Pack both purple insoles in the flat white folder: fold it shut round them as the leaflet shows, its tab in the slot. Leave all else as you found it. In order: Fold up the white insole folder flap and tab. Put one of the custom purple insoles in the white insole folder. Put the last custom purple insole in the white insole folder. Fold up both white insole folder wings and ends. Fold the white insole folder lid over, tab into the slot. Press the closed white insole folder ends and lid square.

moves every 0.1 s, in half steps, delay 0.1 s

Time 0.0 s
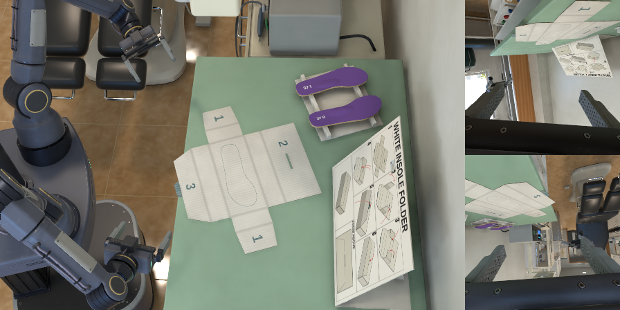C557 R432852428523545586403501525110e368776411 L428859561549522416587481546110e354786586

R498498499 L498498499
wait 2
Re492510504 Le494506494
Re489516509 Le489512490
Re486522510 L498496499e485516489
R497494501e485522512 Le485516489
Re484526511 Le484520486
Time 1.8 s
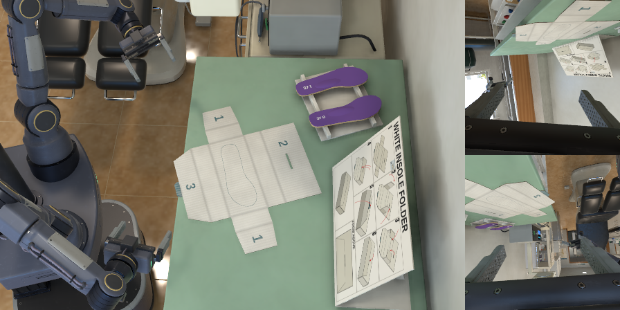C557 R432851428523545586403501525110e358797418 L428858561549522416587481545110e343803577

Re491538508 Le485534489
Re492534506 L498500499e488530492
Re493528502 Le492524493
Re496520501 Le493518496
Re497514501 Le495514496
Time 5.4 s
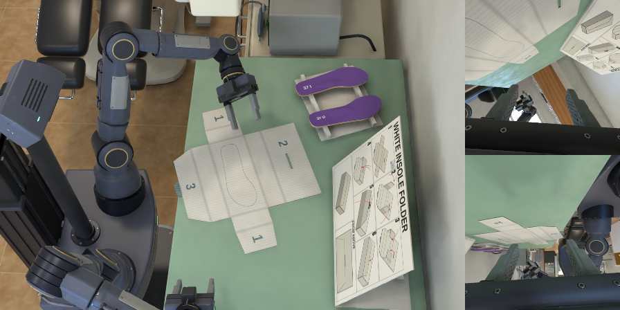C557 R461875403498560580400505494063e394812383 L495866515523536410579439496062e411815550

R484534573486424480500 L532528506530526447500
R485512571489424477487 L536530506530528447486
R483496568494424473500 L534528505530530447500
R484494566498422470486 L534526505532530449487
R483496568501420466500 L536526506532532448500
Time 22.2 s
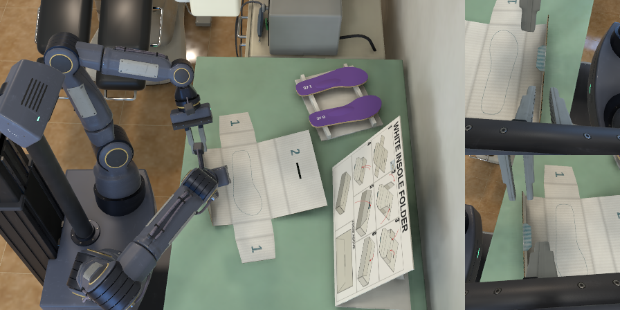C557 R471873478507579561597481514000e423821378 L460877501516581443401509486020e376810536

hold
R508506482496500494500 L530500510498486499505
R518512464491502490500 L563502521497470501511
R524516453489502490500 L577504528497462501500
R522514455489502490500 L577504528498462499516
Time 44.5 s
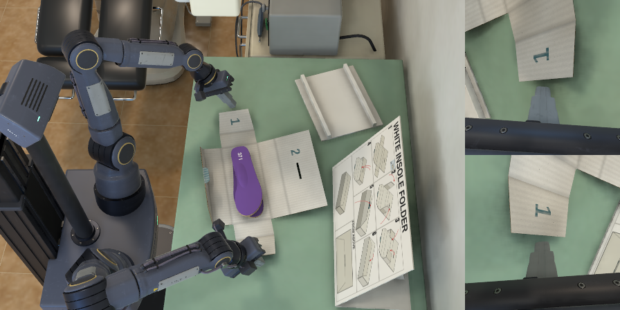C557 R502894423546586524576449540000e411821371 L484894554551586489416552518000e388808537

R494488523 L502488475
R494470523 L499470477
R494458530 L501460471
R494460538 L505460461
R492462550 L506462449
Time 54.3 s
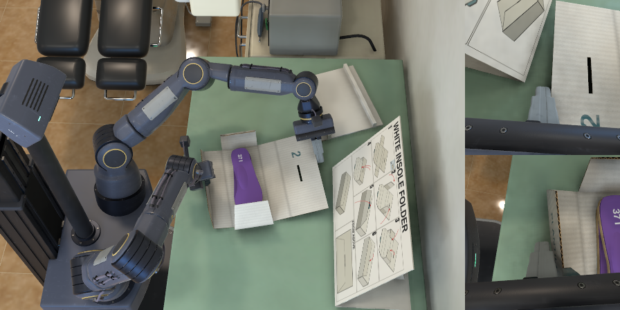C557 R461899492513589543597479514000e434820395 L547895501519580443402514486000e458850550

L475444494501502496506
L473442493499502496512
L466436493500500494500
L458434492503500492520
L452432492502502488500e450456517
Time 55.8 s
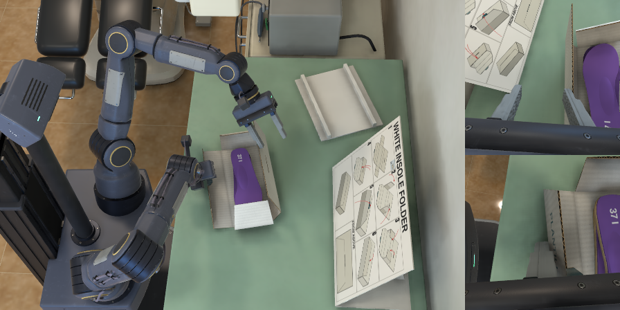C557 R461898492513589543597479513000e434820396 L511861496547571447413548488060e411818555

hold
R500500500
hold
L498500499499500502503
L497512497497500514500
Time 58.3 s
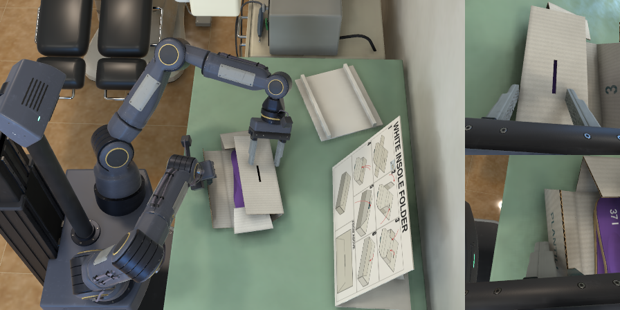C557 R461898492513589543597479513000e434820396 L505887494480576438407465487068e443837558

L492498497499500496491
L495498496
L496498499501500496490
L497498497501500496500
L496496499501500496490
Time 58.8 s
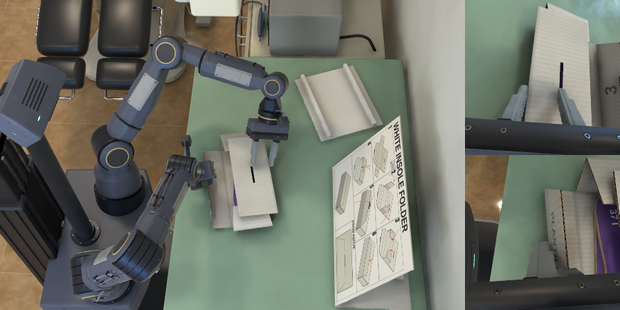C557 R461898492513589543597479513000e434820396 L504887494482576438406468487041e442836558

L496496499501500496500
L496498499501500496500
hold
hold
R509490499
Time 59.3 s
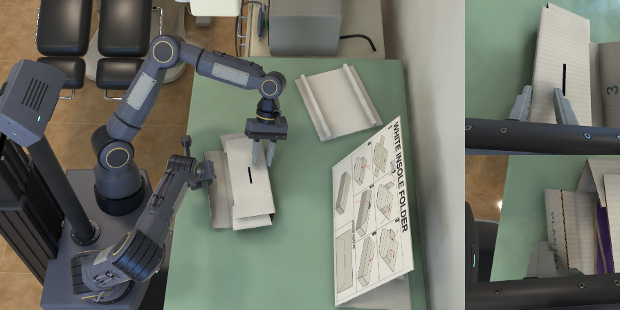C557 R461898492513589543597479513000e434820396 L504887494485577439405470486031e440835558

R517482499
R522478499500502500500
R521476501
R521474501
R516474501
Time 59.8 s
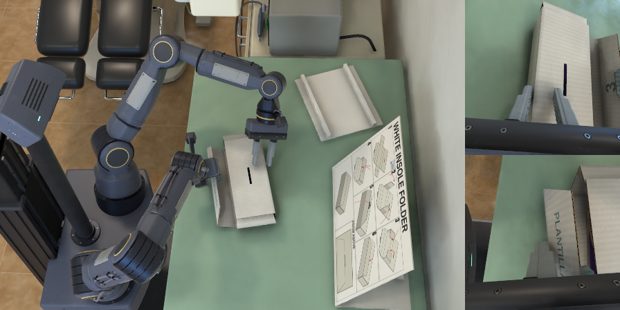C557 R465895492513590542597480512000e435821395 L504887494485577439405471486031e440835558

R486478497
R456482494501500496518
R454476493505500491500e458482482
R470466494507500485540e456484479 L498500499
R489458494509498480540
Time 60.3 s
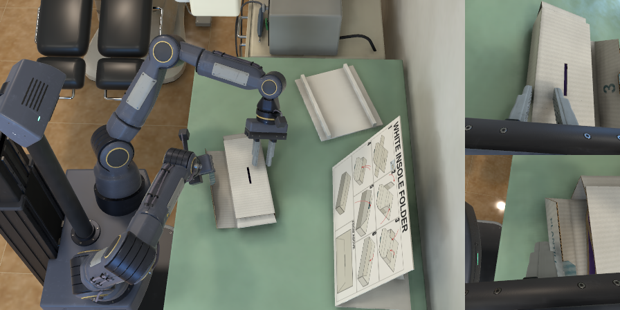C557 R460889492516589544597477512000e430818393 L504886494485577439405470486031e440835558

R497454495510498476540
R504458495508498475540
R508462496509498473540
R515482501508498471527
R522500503505500468520
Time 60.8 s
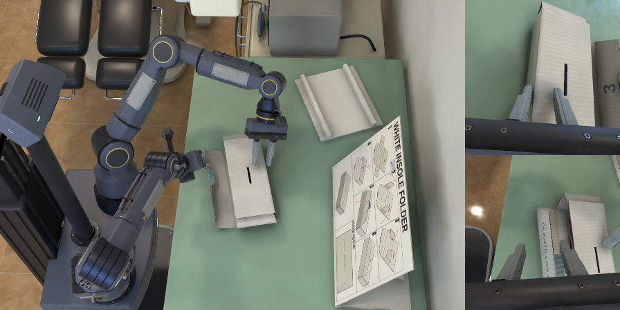C557 R460879490533580551589456511056e416814389 L504886494485577439405470486031e440835558

R526512504503500467500
R524514504505500468504
R520520504504500476500
R515530505502500482500
R509540503501500490500
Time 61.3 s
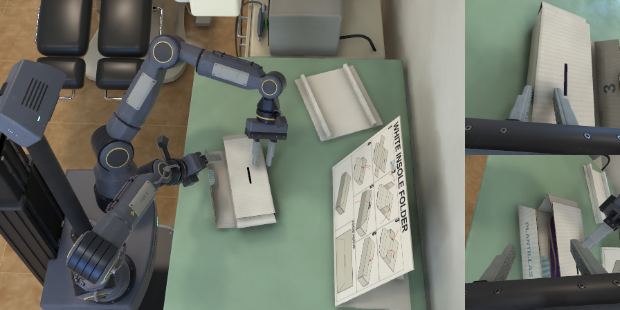C557 R466881492552566554574434509080e413812392 L504886494485577439405470486031e440835558

R505544504
R501530503
hold
hold
hold
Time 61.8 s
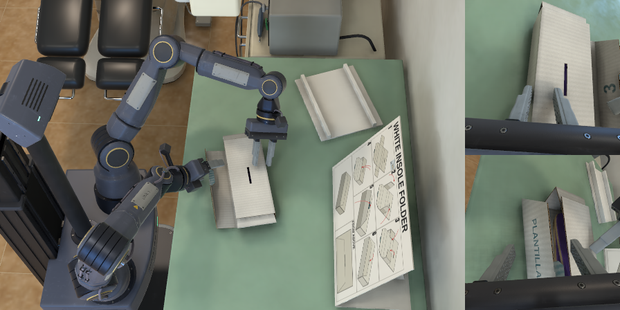C557 R468890493555564554572431509080e417812396 L504886494485577439405470486031e440835558

R513500500500498500500
R525502500
R530502499500498500500
R527496503
R524482504504496499500
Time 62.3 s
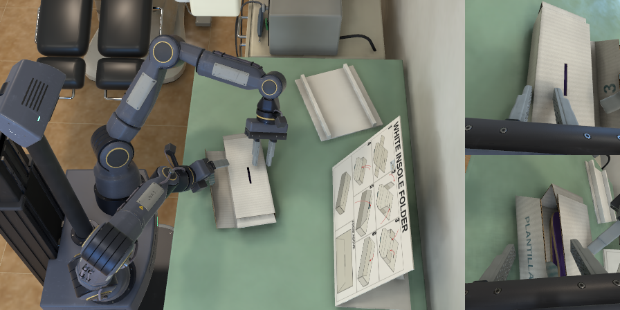C557 R472890493554564555572431510080e420813397 L504886494485577439405470486031e440835558

R520470504508492501500
R521464501511490499500
R525464502510490495500
R529464501511492487500
R525470502510494484480
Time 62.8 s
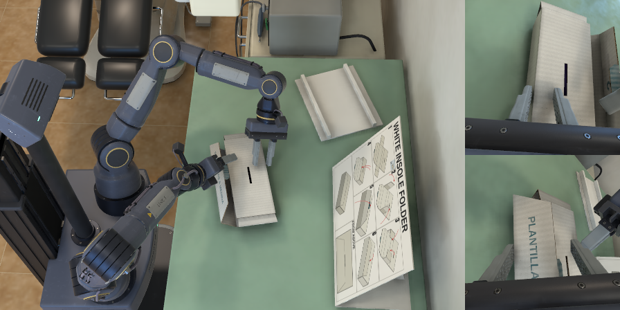C557 R478884494550560562570430510081e420814393 L504886494485577439405471486031e440835558

R511486499506496489500
R497504497503498499461
R489514496501500504500
R489514496500500506500
R492506497
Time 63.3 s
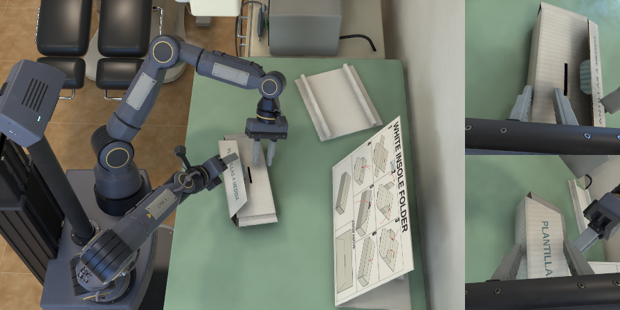C557 R480882494551555567567426509052e419813393 L504886494485577438405471486031e440835558

hold
hold
hold
R503500499497502508500
R504500499497502516500
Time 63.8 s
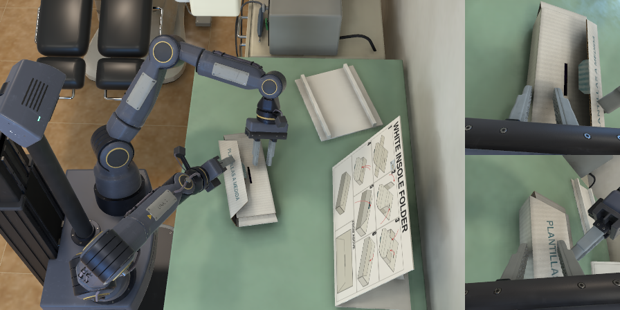C557 R479883494550556567568428509042e420814393 L504886494485577438405471486031e440835558

R504500499497500522500
R504500499498498525500
R506500500499500523500
R508500501498500518500
R508500503497500514500
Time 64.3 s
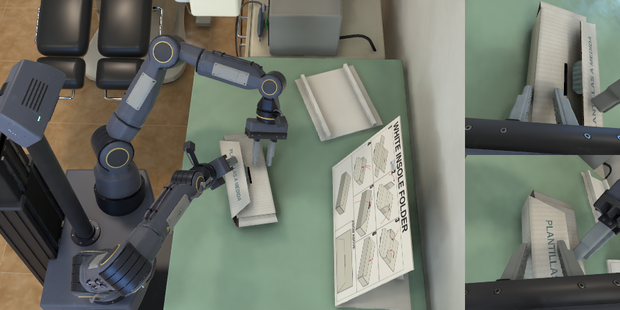C557 R481884494539566565581442511042e429820388 L504886494485577439405471486031e440835558

R506500502499500508500
hold
hold
R498498499500500506500
R498500499498500512500
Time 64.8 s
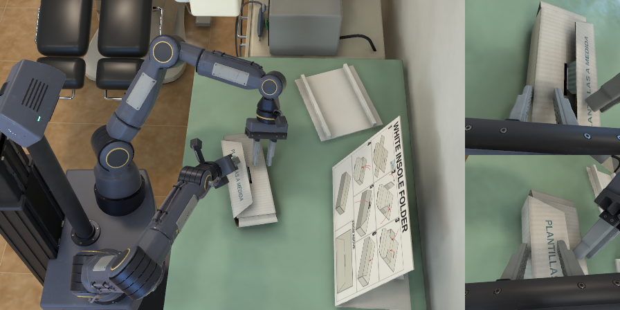C557 R482884494534569564584448512042e434823387 L504886494485577439405471486031e440835558

R500500500499500516500
R502500501497500520500
R502502501497500522500
R502502501497500522500
R502502501497500520500
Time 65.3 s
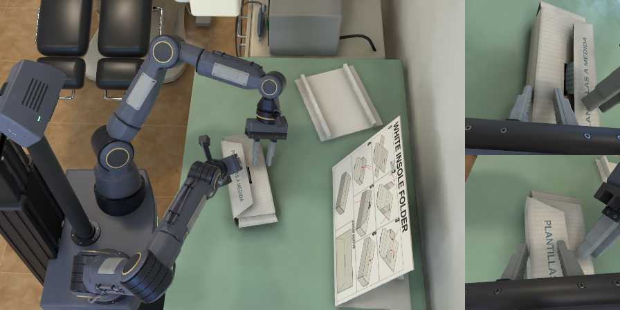C557 R482885494523575562592462513042e440827386 L504886494485577439405471486031e440835558

R504502501499500516500
R504502501499500515500
R504502501500500513500
R504502501498500512500 L501500498
R504502501497500514500
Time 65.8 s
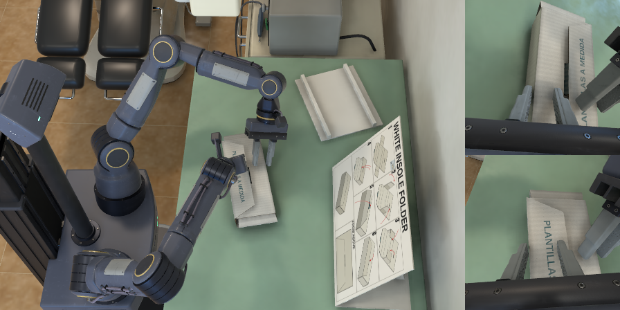C557 R483885495511579561596477513042e445832388 L504886494485577439405471486031e440835558

R504502501497500514500 L503500499
R504502501500500513500
R503502499499500508500
hold
hold
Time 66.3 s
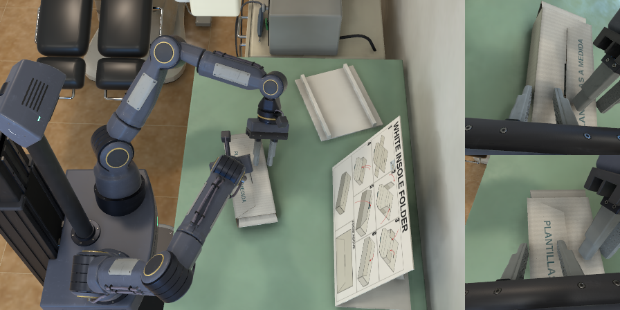C557 R484885495502580560598488514042e449835389 L505887494485577439405470486031e441835558

R496496494 L503492505
R492486487 L504484512
R495474471 L501472523499500497500
R502470456502500501497 L494464536497500495500
R515478437507500504500 L484472547494500492500e464492526
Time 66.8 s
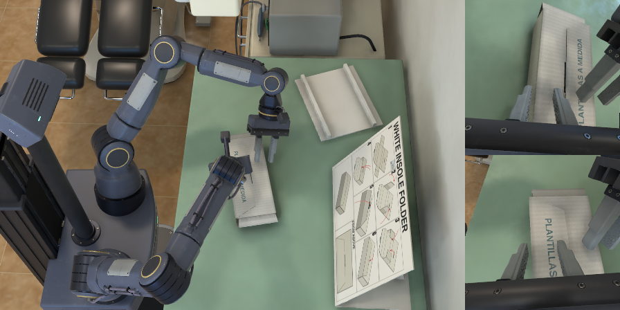C557 R484883492502580560598488514042e447834387 L505884497485577438405471487031e440835558

R524490422511498506495 L476488553492498487500e450490536
R529500413510498508500 L470498553491498484500
R531502409512500508500e490540435 L468500557489498482500
R531502409512500508500 L468500557489498484500
R531502409512498508495 L468502557489498484500
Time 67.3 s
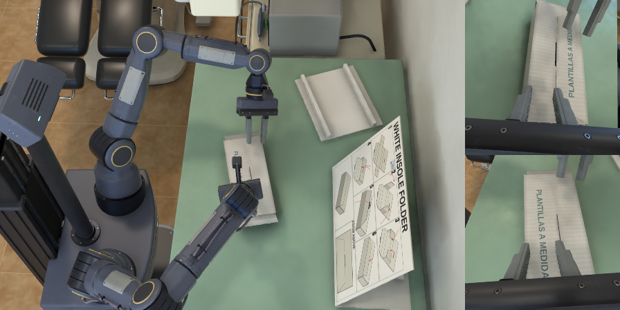C557 R490880472497575566599492513037e443839372 L500881510495574433403482487031e426831566

R531502407511498510500 L468502559489500482500
R532502410511500510500 L468500557489500482500
R533502408512500508500 L468500559489498484500
R529502415512498508500 L469500555491498484500
R518500445 L480500535495500490500
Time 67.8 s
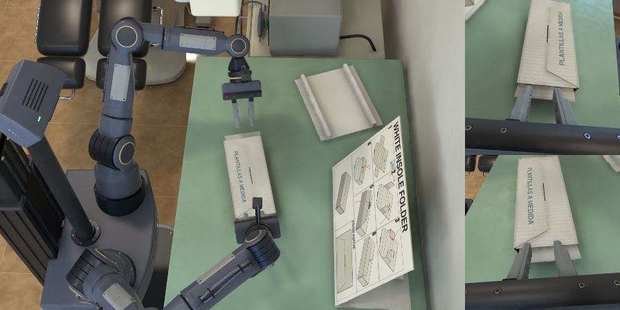C557 R499881448491567574599498513032e440849360 L492881525507567426401496487031e410828569

R506500481502500501497
R498500499500500500497
R497500501500500500497 L498500499
R497498501500500500497
hold
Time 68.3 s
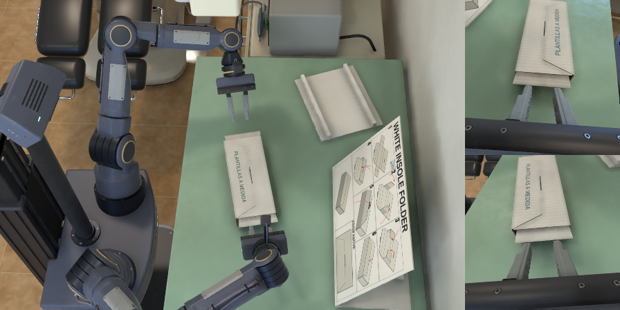C557 R501881441489564576599500514029e440852358 L489881530510565424401500487031e407827570

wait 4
R497500501
hold
hold
hold
R499520510 L499520489
R499540523 L500540481498498499500
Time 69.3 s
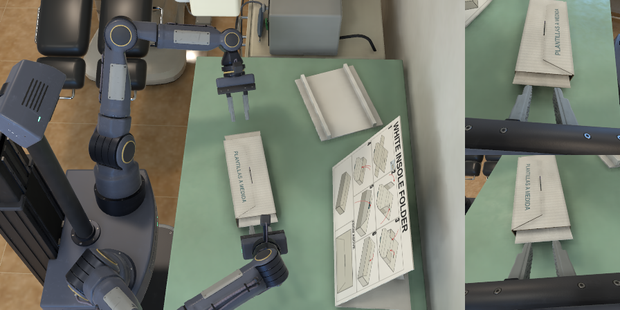C557 R501881442489564576599500514029e440852358 L489881530510565424401500487031e407827570

R497542527 L501542477
R496526524e513516500 L501528477
R496508520 L501508479
R496498518 L500498481
R494492517 L500490481
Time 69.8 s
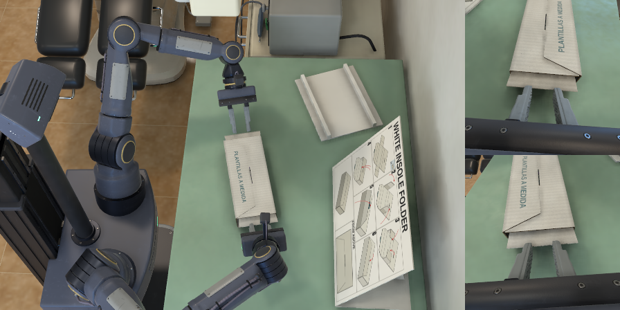C557 R501889448489564576599500514029e443855358 L490889525511564424401500486031e409829571

R494492519 L503490480
R496492520 L503492480
R496494520 L503494480
R496496518 L500496481
R496496518 L500496481
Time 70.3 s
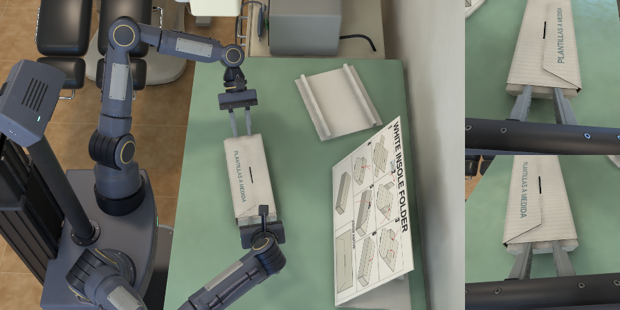C557 R500887452490564576599500514029e444854360 L491887520511564424401500486031e409828570

R496496511
hold
hold
hold
R497492489500500500503 L496490511500500500500
R498482468500500500525 L490480528502500501523
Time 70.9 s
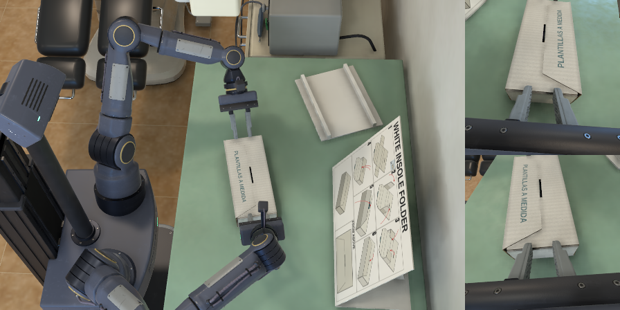C557 R500887454489565576599500514029e445853361 L491887518511564424401500486031e410827569

R495468446494500500500 L480468548508500501500
R486456436486500497540 L468456557515500501540
R476440427478500497540 L457442566520500503540
R470438427476500496527 L451440564524500504540
R478458453482500498500 L465460541518500504531
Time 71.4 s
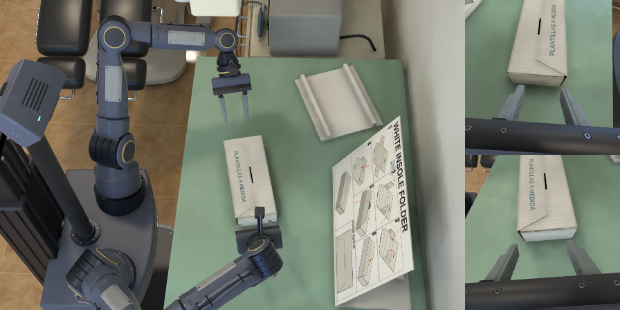C557 R498878440490571569599500514078e437846359 L485878530510571431401500486059e402821563

R490484480 L487484515
hold
R500500500
hold
hold
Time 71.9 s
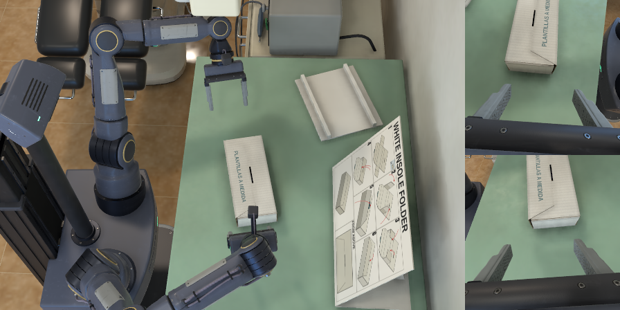C557 R495873434491577563599500514090e433841360 L481873536509577436401500486090e399818558

hold
hold
hold
hold
hold
